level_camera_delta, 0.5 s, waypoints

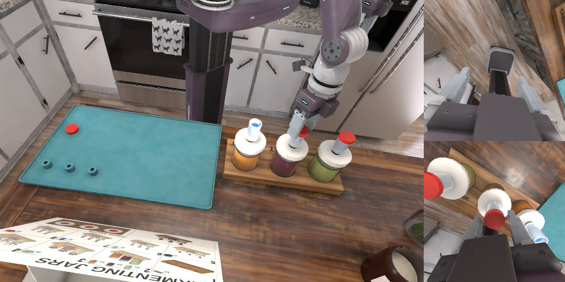R 268 438 431, 0 100 -1, -83 0 -56, 52. L 494 341 766, 0 100 0, -77 0 -63, 94. Base. Camera 641, 6 76 64, 100 -8 0

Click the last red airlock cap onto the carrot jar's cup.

R490479502500503500506 L500500500500500500500 B500500500
